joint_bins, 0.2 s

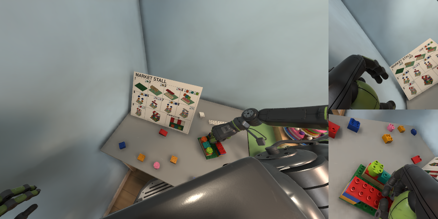R joints 19 97 -66 110 137 -39 -107, 232 -378 46, 1 1 -100, 15 99 1, 0, tips 18 35 102, 19 55 104, 6 43 71, -10 40 63, -21 39 57. L joints 54 133 -110 135 23 58 29, 197 305 270, 55 -54 -64, -45 45 -77, 42, tips 15 -18 124, 24 -76 126, 6 -75 125, -10 -40 66, -21 -39 59. Torso joints 413. Base. Head -19 51. Camera 89 -21 637, 60 -21 -77, -32 -95 0

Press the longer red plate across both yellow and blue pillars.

129 130 128 130 129 127 128 1 128 128 128 128 128 128 128 128 126 128 128 127 128 129 126 128 128 128 129 128 128 128 113 128 128 128 128 128 128 128 128 128 128 128 128 128 128 128 128 128 128 128 128 128
